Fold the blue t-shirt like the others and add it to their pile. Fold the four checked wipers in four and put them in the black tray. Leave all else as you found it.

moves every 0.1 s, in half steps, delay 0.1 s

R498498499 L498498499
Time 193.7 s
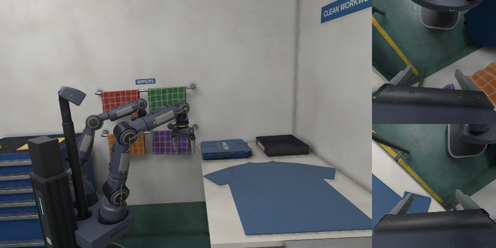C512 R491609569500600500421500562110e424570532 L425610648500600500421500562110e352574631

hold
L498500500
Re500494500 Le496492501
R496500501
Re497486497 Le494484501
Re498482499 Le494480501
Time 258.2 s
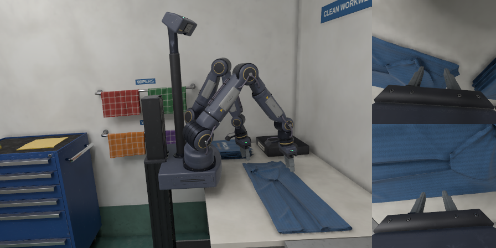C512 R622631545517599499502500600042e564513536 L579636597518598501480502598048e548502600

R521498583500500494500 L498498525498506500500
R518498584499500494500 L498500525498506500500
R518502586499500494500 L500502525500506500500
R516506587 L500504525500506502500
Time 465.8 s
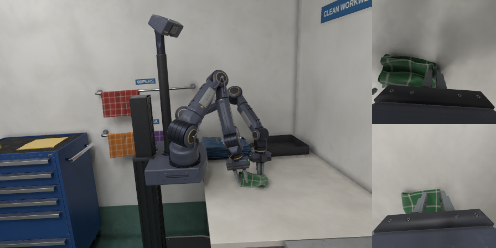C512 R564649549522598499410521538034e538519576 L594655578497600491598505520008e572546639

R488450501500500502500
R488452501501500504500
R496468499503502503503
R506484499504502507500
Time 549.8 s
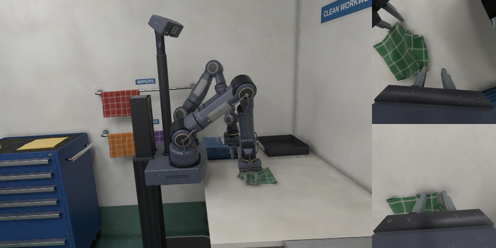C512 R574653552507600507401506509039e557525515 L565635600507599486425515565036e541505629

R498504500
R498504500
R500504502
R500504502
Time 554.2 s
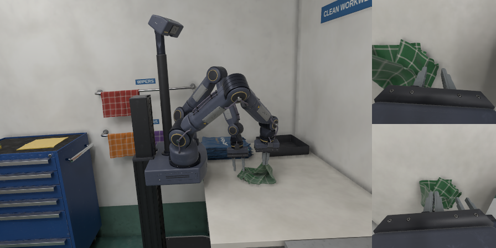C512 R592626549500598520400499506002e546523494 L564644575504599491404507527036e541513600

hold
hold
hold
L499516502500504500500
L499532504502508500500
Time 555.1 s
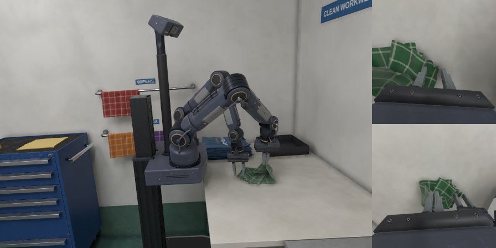C512 R592626549500598520400499506002e546523494 L564653576505600492406507534036e545519595

hold
L499498502
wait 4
L498502500
hold
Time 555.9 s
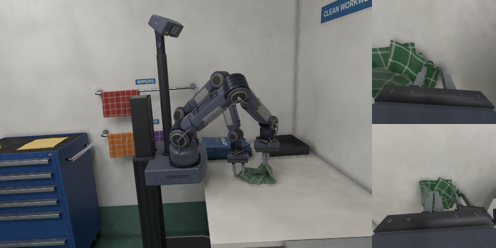C512 R592626549500598520400499506002e546523494 L564653576505600492406507534036e545519595

L498504500
L499504502
L499504502
L500504500
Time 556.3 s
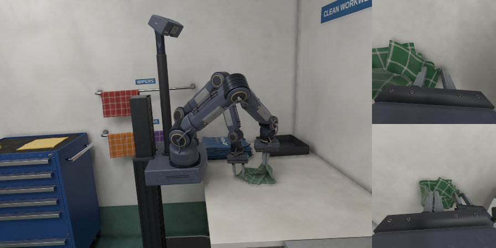C512 R592626549500598520400499506002e546523494 L564654576505600492406507534036e546520595

L500504500
L498504500
hold
L500504500500500500495
L502504500
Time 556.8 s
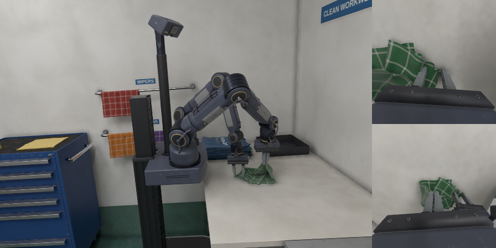C512 R592626549500598520400499506002e546523494 L565655576505600492406507534036e546521594

L504502499500500500490
L506502499
L506502499498500499490
L506502499
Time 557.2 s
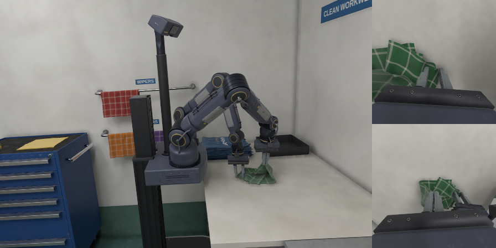C512 R592626549500598520400499506002e546523494 L565655575504600493406506534020e547521595

L506502500500500498496
L508502498
L506502499500500498494
L508502498
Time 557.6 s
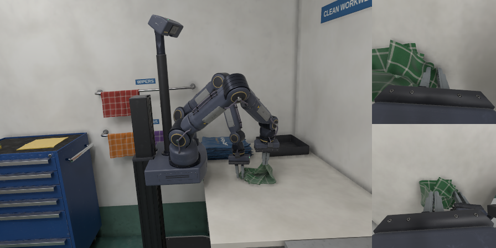C512 R592626549500598520400499506002e546523494 L566655575504600493406506534011e547522594

L506502500500500498496
L508502500
L504502499500500500495
L502502500
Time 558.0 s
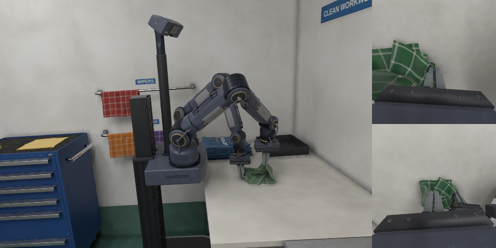C512 R592626549500598520400499506002e546523494 L568655574505600493406507534002e547522594

L500502500
hold
hold
L499504502
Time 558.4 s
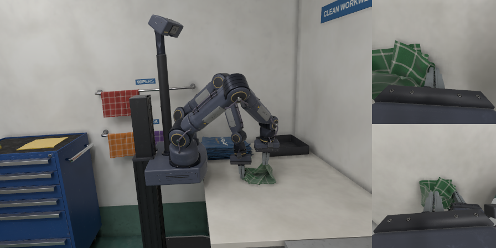C512 R592626549500598520400499506002e546523494 L568655574505600493406507534002e547522594

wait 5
R501488496498500499500 L496476509500504498500
R502476491497500497500 L496448517500510498500
R502470491497500497500 L495436520501510498500
R501468489497500497500 L495436520501512498500
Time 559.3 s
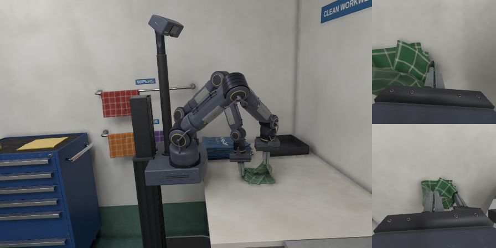C512 R593623548502598519400500506002e543520494 L568648576506600492408508538002e543515599

R501470489497500497500 L496440516501516496500
R501468487497500497500 L496442516501522496500
R501468489497500497500 L497446513503528495500
R501466487499500496500 L499446511503534495500
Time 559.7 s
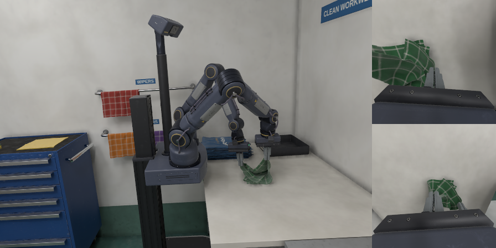C512 R593617545504598517400503506002e540517493 L568637579507599492413510548002e538508605

R501466487499500496500 L499448511503536495500
R501464489499502496500 L499450511503536495500
R501464489 L498452509503538495500
R499468488499500496500 L498454509501538496500
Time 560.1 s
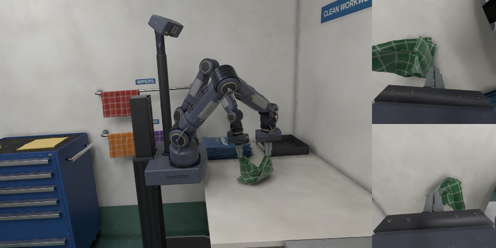C512 R594610543507598516400506506002e535514493 L568626581509599492429512569002e532501614

R501468487499500496500 L498456509501536496500
R499470490 L498458507503536495500
R499472488498500499500 L500462506505536495500
R497476488497500497500 L501462504505536495500
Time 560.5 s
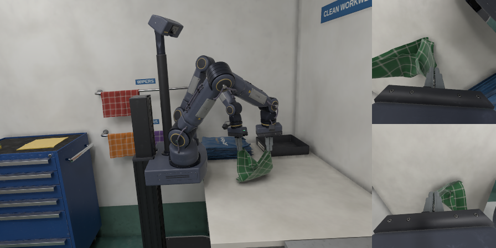C512 R594603540508598516400507507002e530511492 L568617583510599491450513586002e527497623

R497476488 L503464505505536495500
R495476489500500498500 L503466505505536495500
R497476486500500498500 L503466505505538495500
R495478489497500497500 L503468503505536495500
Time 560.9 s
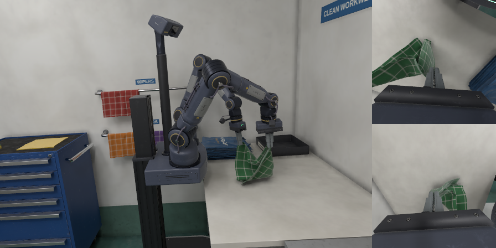C512 R594598537510598515401509506002e526508492 L569609584512599492476511596002e524495630

R493478489 L505470503505536495500
R493478489498498499500 L505470503505536495500
R493480487e486496493 L505470505505536495500
R495480487499500496500e484496494 L507470504505538495500
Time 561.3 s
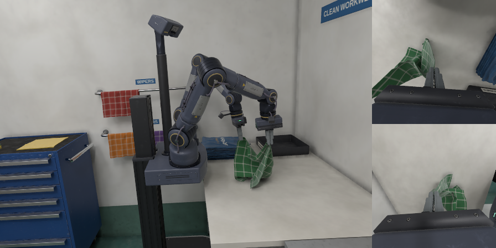C512 R593594534511598513401511506002e522506492 L570602584513599492503508600002e522494635

R493482487 L507472502505536495500
R493482487498500499500 L507474504505536495500
R493480487498500499500 L507474504505536495500
R495480487 L507474504505538495500
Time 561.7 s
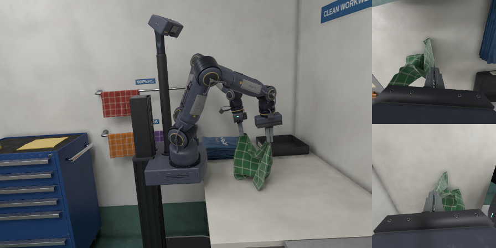C512 R592590531513598512401513506002e518504492 L572596585515598491534503594002e521494640

R493482487499498496500 L508474506505536495500
R494482485 L510474506507536494500
R492482486498500499500 L510476506507536494500
R494482485498500499500 L512478505507536496500
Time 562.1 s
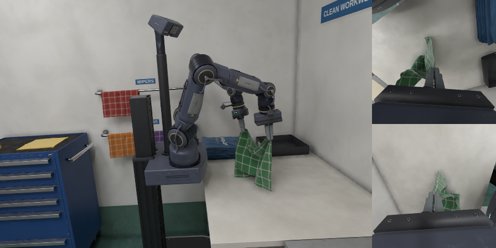C512 R591586528515598511401514505002e513503492 L574590586516598491558497582002e520494643

R492484486499500496500 L512478507507536496500
R492484486499500496500 L514476507507536494500
R492484486 L514476505507536494500
R492484484498500499500 L514478507507536494500
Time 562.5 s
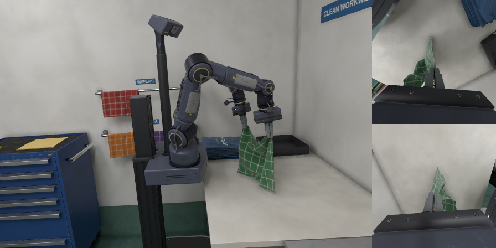C512 R590583524517598510401516505002e509501493 L577586587518598492577492563002e520494645

R492484484 L516480506507538494500
R492484486499498496500 L517480508507536494500
R492484486 L516480506507536494500
R492484484497500497500 L518480506507536494500
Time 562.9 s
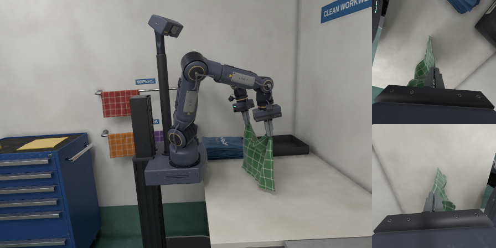C512 R589580521518598510402518504002e505499494 L581581588519598492591486540002e520495646

R491486482 L518480508507536496500
R491488482500500498500 L518482508507536496500
R492486484500500498500 L520484507505536495500
R492486484497500497500 L518486506505534495500
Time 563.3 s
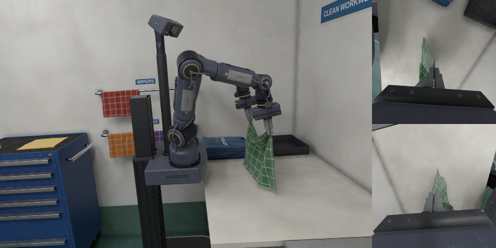C512 R587577517520598509402520504002e501498496 L586578589520598491597481513002e522495648

L512490505503522497500
R495496497
hold
hold
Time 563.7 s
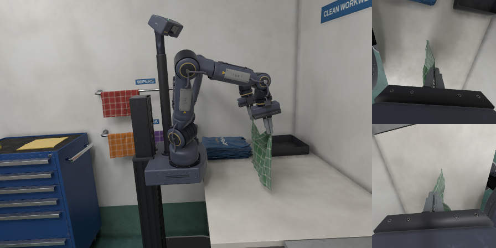C512 R586576515521598507402521504002e500497496 L588576590520597491598480500002e522496648

hold
hold
hold
hold
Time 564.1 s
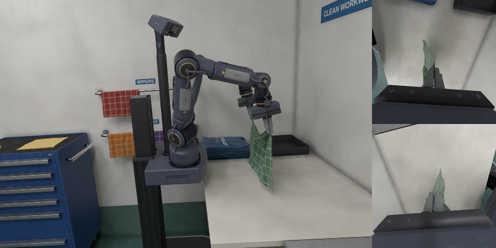C512 R586576515521598507402521504002e500497496 L588576590520597491598480500002e522496648

hold
hold
hold
hold
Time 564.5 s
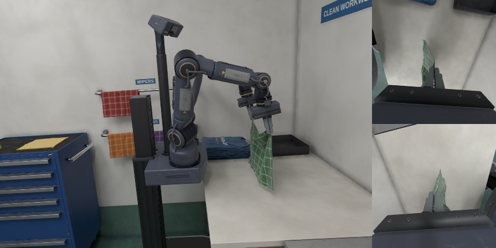C512 R586576515521598507402521504002e500497496 L588576590520597491598480500002e522496648

hold
hold
hold
hold
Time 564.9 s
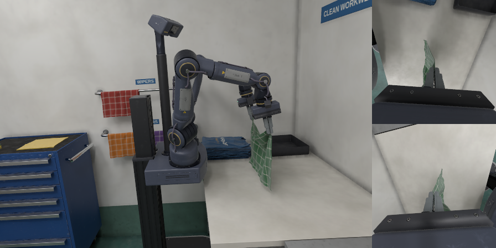C512 R586576515521598507402521504002e500497496 L588576590520597491598480500002e522496648

hold
hold
hold
hold
